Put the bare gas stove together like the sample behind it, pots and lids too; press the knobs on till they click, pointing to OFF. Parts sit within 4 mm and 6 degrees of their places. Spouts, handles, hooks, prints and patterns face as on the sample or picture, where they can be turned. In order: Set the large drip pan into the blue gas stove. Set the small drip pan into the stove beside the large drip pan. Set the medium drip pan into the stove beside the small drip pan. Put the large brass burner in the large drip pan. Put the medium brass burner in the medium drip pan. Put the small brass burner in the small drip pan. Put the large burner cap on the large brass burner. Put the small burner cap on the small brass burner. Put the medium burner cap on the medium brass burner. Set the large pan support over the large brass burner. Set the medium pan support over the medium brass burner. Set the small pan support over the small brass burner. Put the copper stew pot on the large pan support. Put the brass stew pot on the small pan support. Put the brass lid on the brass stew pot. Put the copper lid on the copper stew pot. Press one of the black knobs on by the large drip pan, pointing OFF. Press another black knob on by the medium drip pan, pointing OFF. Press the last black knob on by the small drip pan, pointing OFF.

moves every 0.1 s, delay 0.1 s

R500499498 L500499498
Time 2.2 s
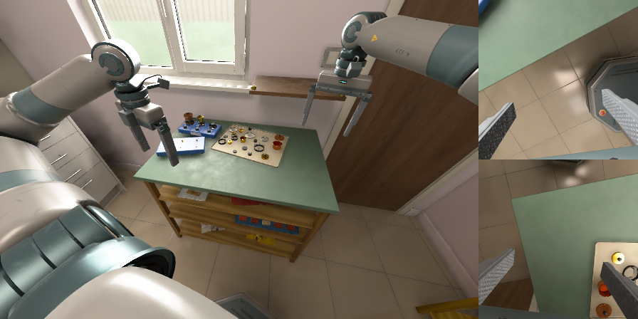C542 R573574372500600500414500551128e600518292 L435584347500600500586500449128e362551323 E531542

B502503504
B507509514
B515519528
B522529542
B528538553
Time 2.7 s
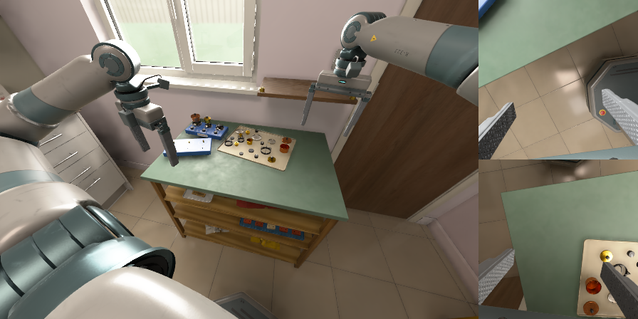C542 R573573373500600500414499551128e598519294 L434584348500600500586500449128e360552324 E531542

L498501502 B533545563
B536551571
B537554577
B538556579
B538555578
